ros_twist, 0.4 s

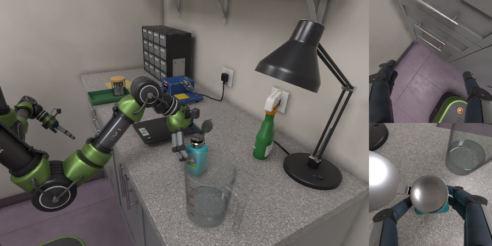R 608 -301 983, 22 -53 -82, -92 -39 0, 46, tips 0 -31 144, 12 32 146, -12 32 146. L 256 532 701, 43 25 -87, 50 -86 0, 126, tips 0 75 145, 12 -74 147, -12 -74 147. Camera 296 -788 1397, 43 77 -47, 88 -47 2

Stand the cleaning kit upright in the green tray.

right_twist: {linear: {x: -0.029, y: 0.205, z: 0.074}, angular: {x: 0.00, y: 0.00, z: 0.41}}
right_gripper: {position: 0.031}
right_thumb: {thumb_x: 0.000, thumb_y: 0.000, thumb_z: 0.000}
right_index: {index_x: 0.000, index_y: 0.000, index_z: 0.000}
right_middle: {middle_x: 0.000, middle_y: 0.000, middle_z: 0.000}
left_twist: {linear: {x: 0.000, y: 0.000, z: 0.000}, angular: {x: 0.00, y: 0.00, z: 0.00}}
left_gripper: {position: 0.126}
left_thumb: {thumb_x: 0.000, thumb_y: 0.000, thumb_z: 0.000}
left_index: {index_x: 0.000, index_y: 0.000, index_z: 0.000}
left_middle: {middle_x: 0.000, middle_y: 0.000, middle_z: 0.000}
